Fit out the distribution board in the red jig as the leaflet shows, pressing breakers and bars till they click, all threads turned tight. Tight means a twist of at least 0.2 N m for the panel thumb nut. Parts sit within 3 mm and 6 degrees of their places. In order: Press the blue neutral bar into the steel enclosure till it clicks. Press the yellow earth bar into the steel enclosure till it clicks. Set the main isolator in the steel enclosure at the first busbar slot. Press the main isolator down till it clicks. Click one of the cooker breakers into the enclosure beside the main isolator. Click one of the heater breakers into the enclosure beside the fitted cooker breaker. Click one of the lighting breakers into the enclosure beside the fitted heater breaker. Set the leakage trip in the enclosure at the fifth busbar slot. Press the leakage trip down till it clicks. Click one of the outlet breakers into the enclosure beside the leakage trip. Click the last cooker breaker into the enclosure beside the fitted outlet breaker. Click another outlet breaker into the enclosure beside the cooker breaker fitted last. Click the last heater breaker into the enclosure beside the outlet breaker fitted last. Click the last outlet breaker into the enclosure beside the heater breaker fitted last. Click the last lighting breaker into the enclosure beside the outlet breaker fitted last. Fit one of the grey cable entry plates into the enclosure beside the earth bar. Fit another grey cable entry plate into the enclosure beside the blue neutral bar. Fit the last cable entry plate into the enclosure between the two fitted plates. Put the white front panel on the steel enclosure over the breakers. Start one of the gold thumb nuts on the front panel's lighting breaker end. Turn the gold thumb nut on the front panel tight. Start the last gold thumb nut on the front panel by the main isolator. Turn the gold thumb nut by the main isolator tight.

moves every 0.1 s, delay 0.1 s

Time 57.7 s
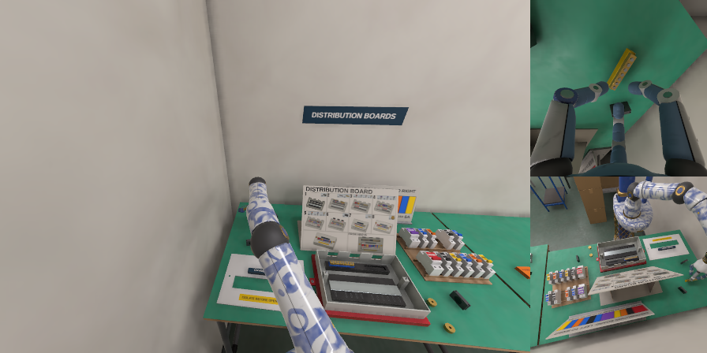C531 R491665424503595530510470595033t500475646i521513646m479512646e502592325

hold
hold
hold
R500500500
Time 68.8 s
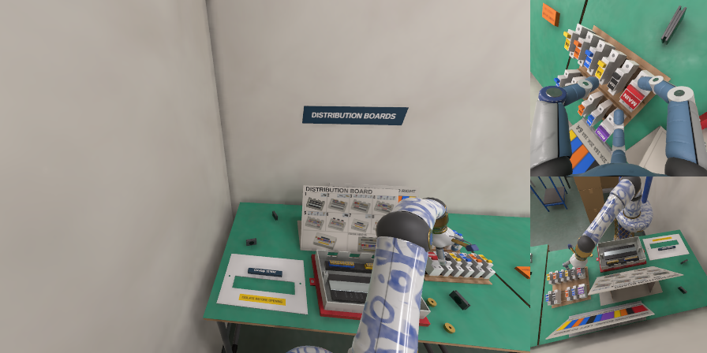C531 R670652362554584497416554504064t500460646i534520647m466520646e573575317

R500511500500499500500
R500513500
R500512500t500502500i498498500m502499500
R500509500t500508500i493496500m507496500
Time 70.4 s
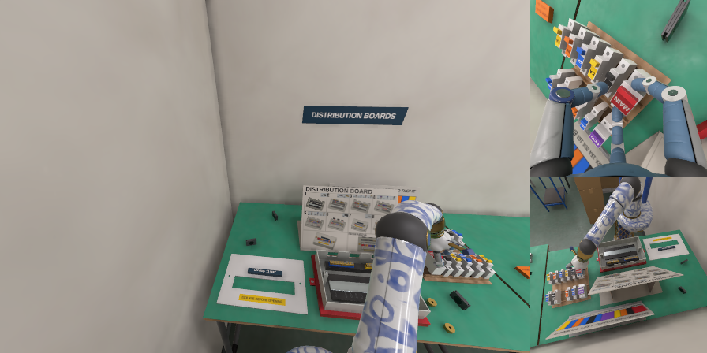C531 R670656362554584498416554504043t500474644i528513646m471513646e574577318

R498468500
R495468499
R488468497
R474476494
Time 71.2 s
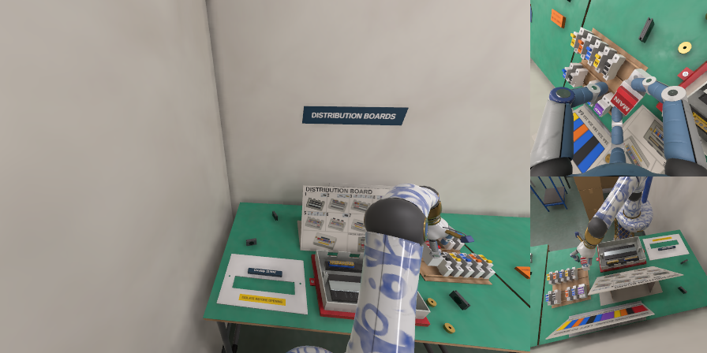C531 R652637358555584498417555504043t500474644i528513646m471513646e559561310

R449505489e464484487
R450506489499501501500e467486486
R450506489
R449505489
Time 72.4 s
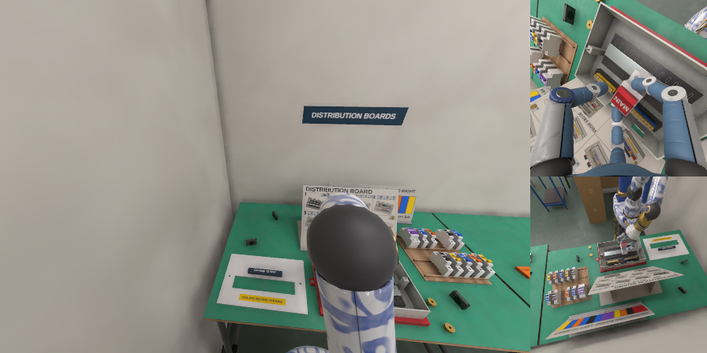C531 R586644344555584497416555505043t500474644i528513646m471513646e524544286

R456512490499501500500
R473517495
R490519499
R498513500
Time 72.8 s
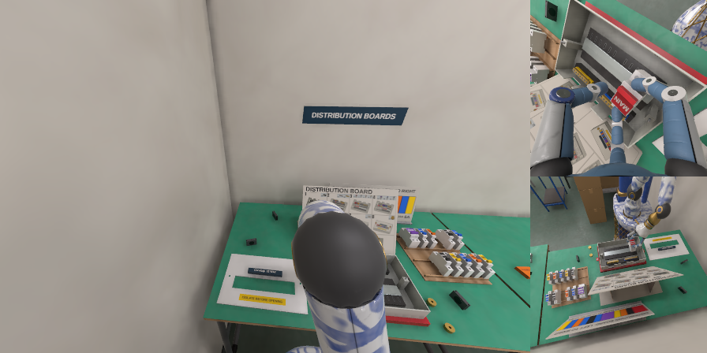C531 R571650340555583496417555506043t500474644i528513646m471513646e519544282

hold
hold
hold
hold
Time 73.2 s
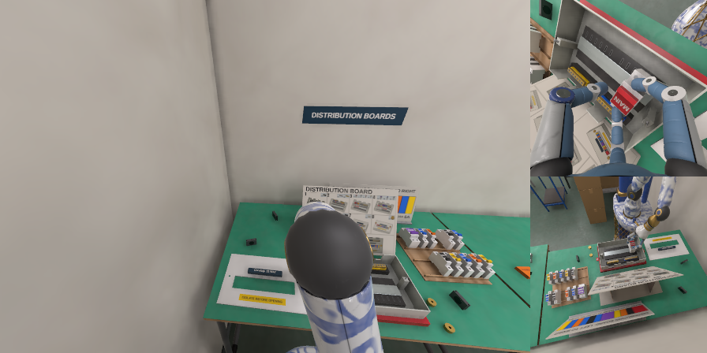C531 R571652340555584496416555506043t500474644i528513646m471513646e517545284

hold
hold
hold
hold
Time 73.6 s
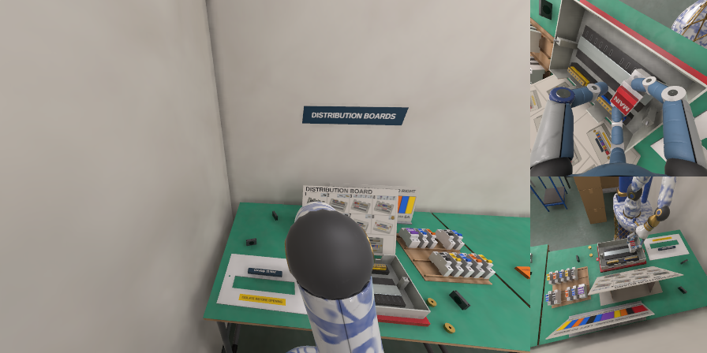C531 R571652340554584496416555506043t500474644i528513646m471513646e518545284

R497501501
R494502502501500500500
R493502503
R494502502
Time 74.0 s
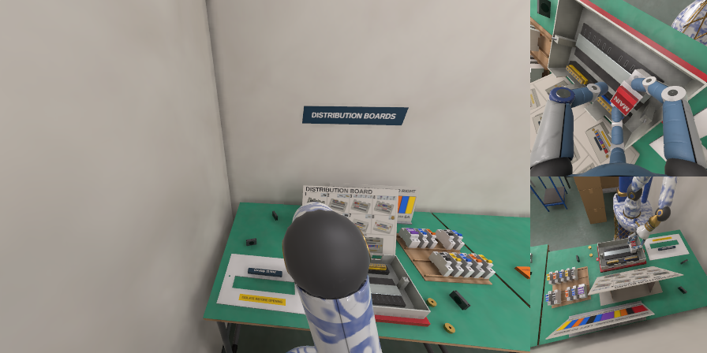C531 R569653341555584497416555506043t500474644i528513646m471513646e517546285

R497505502500501501500e494504504
R499508501
R500505500
hold
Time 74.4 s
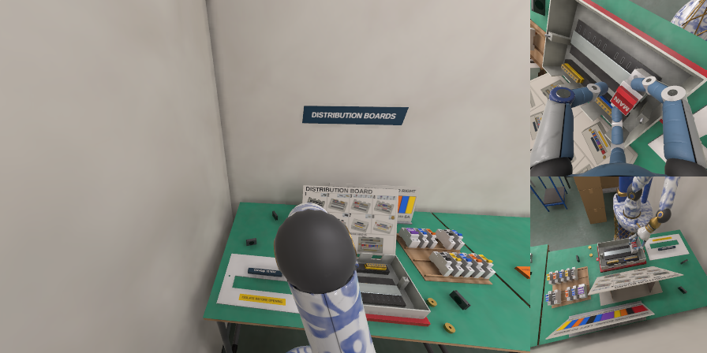C531 R568655341554584496416554507043t500474644i528512646m472513646e514547286

hold
hold
R501504499501499506500
R503508499504499511500
R504509498509498513500
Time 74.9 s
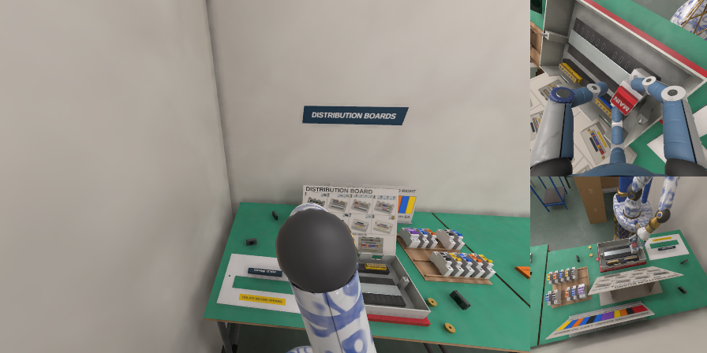C531 R568656341551586497414551506042t500474644i528512646m471513646e516547286

R503510498514498513500
R503511498516498512500
R504512499515498511500
R504511500510499507500i493506502
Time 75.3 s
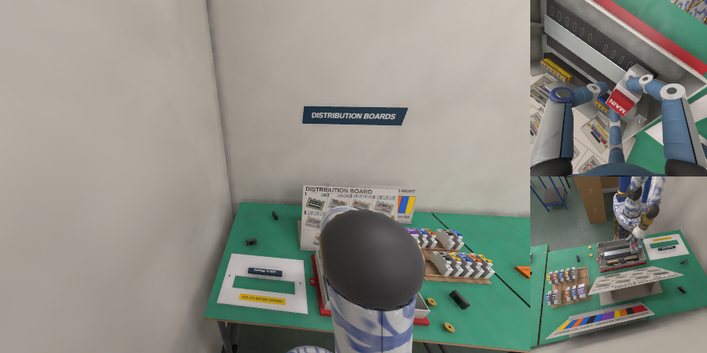C531 R569659341534593514406532511040t500474644i526505641m470509645e528541280

hold
R503510503502499500500i495507504
Rm515501497
hold
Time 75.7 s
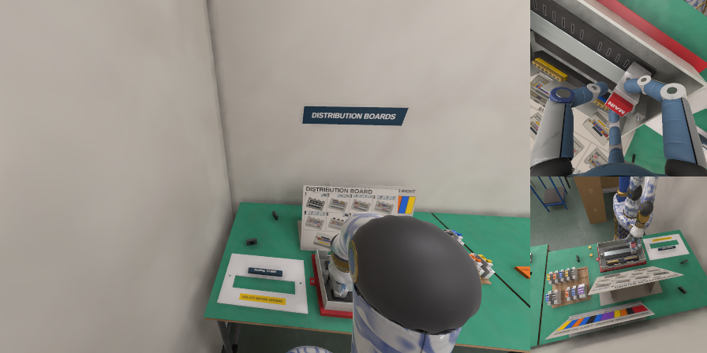C531 R569660340527594520404524513040t500474644i524504639m467510646e533540277

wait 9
R503510504
R503512504
R503513504
R503513504
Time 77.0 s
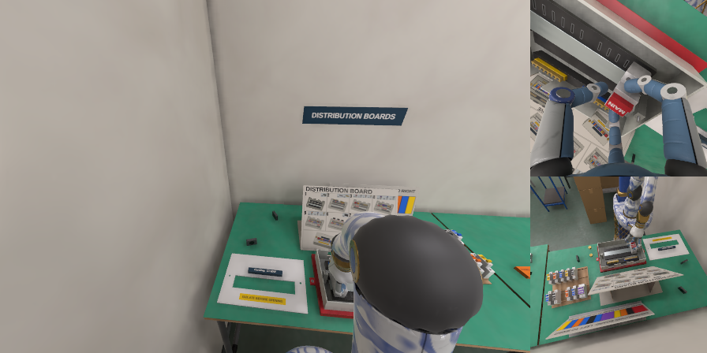C531 R569660341526594520404524513040t500474644i524503639m467510646e533540277

hold
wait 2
R504513504503499498500
hold
hold
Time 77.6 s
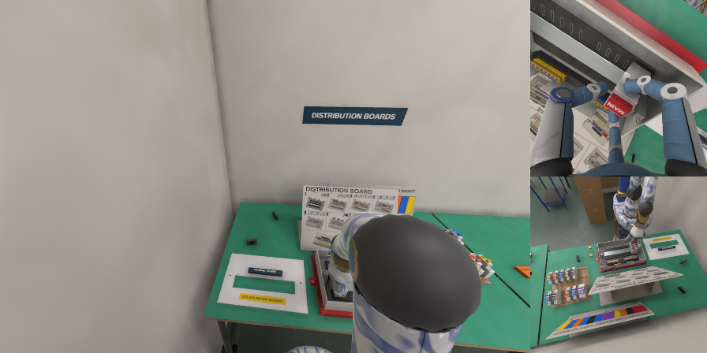C531 R569660341526594520404524513040t500474644i523503638m467509646e534540277

R504514504
R504516504
hold
R504515505
hold
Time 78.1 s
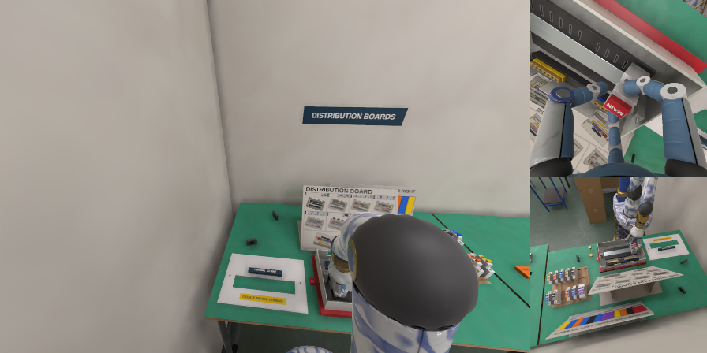C531 R569660340526594520404524513040t500474644i522502636m466509646e533540278

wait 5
R505506506
R504498506501499496500
R502497506496500492500
R500498505490501488500
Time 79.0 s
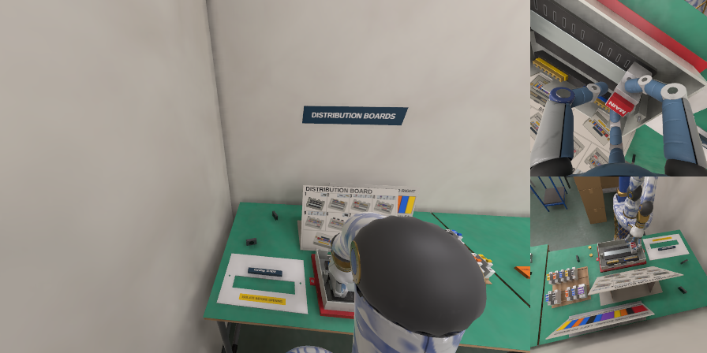C531 R569659340527594520404525513041t500474644i525505641m469512647e533540276

R498497505487501486500i492504501
R498497504487501486500
R498497502492501489500e472511516
R498497501497500492500
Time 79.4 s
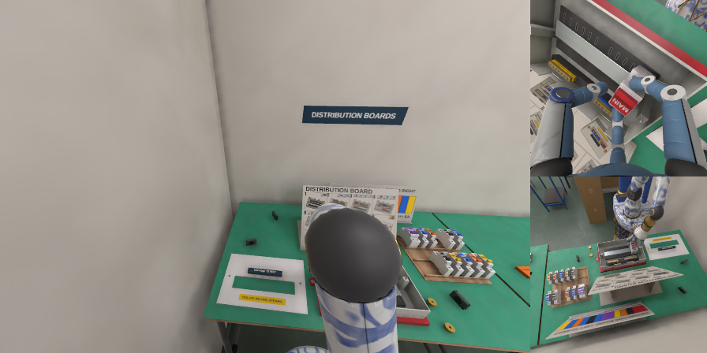C531 R569657341545590502411544508042t500474644i528510645m471514646e521544284

R498496500498500493500i490499497
R499497500498500493500
R499498500
hold
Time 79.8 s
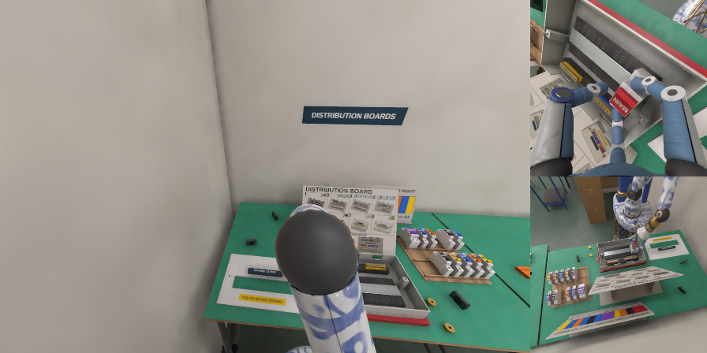C531 R568656341554584498416554506043t500474644i528512646m471514646e514547286

hold
hold
hold
R500499500t500497501i494500499m507499498
R500498500t500491502i501505500m500503500
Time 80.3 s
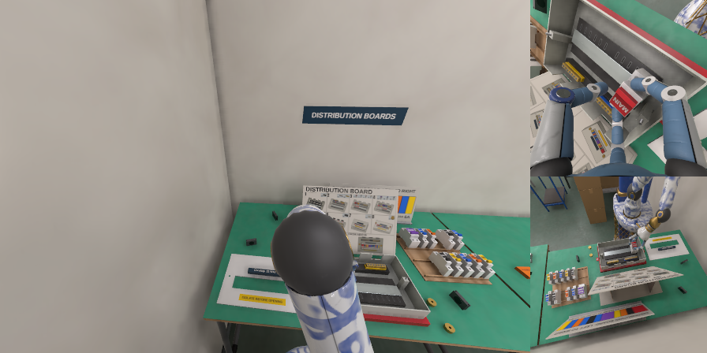C531 R568656341555583498417555506043t500474644i528512646m471514646e513547286

R500498500t500487502i506507501m495506500
R500498500t500489501i506507500m494506500
R499498500501500500500i506505500m494504500
R499498499504501499500i503503500m497502500
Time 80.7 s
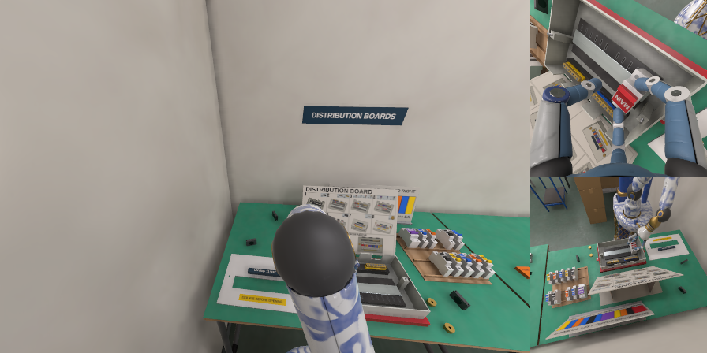C531 R568655341555583498417555506058t500463646i532518646m468519646e514547286

R498498498508501499500i501501500m499500500
R497498498510500499500
R497498498510500499500
R497499498509501499500
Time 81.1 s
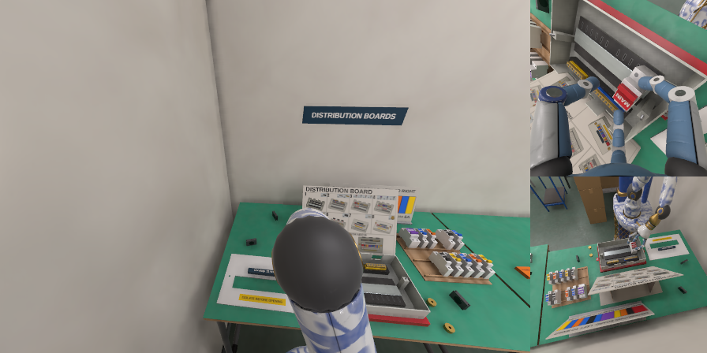C531 R567654341556582507417555512064t500460646i535520646m465520646e513545281

R497499498509501500500
hold
hold
R500500500500500499500
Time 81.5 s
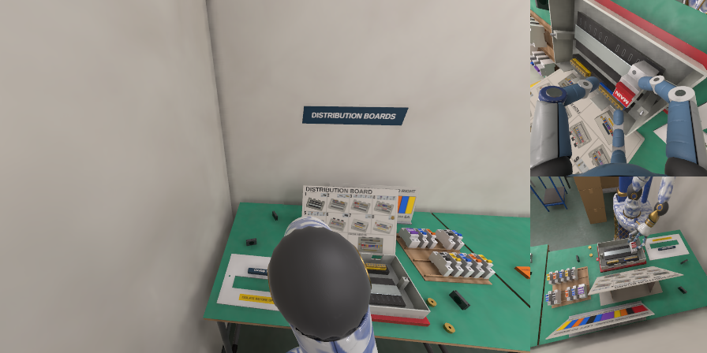C531 R566653341556581516418553519064t500460646i535520646m465520646e512544276

hold
hold
R501504501
R501508501
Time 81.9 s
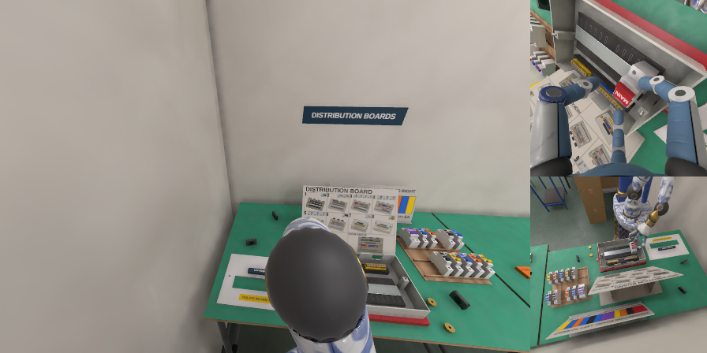C531 R566653341557581516418554519064t500460646i535520646m465520646e512544276

R501509500
R501510500i501502501
R501512500
R502512501i506508503
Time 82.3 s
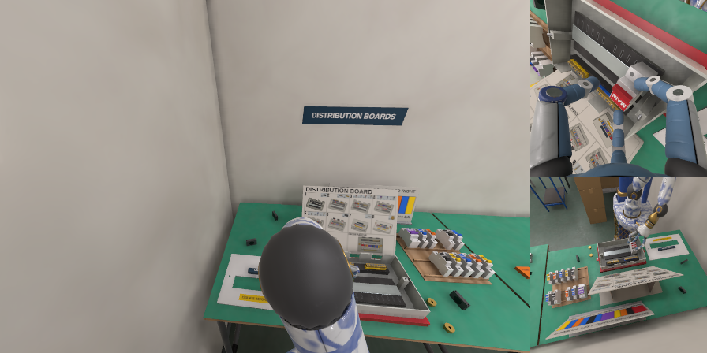C531 R566656341557581516418554519059t500460646i530514644m465520646e510546279

R502510501i510511505
Ri512518506
Ri515522507
Ri517525507
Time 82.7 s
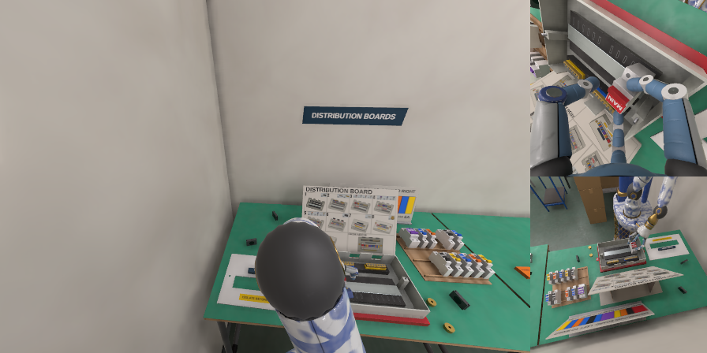C531 R566658341557581515418554519055t500460646i526506641m465520646e509547281

R503505502502500500500i519527507
R503503502i521529507
R502502501i523531506
R501501501i524532505
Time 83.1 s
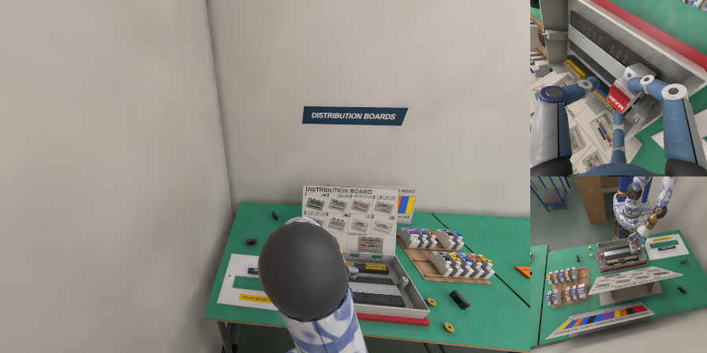C531 R566657341556581515418553519056t500460646i527508643m465520646e510546281

R501499501i526530503
R501494500i526531502
R500488500i524531500e504495488
R500481499501500500500i521527498e510492483
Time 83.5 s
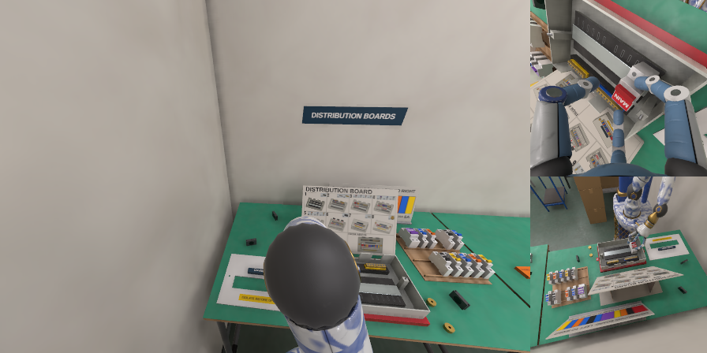C531 R567655341556581515418554519063t500460646i534518647m465520646e512545278

R500476499i515519497
R501478500i494492500
R501484500i484481500
R500491500i483479500
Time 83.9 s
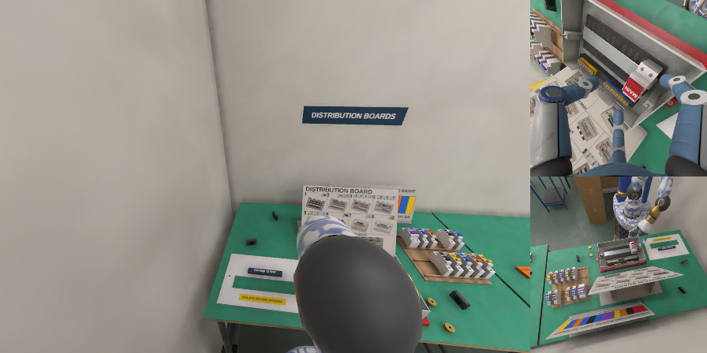C531 R567645341556581516417553519082t500460646i552542646m465520646e519541270

Ri489486499
hold
hold
hold
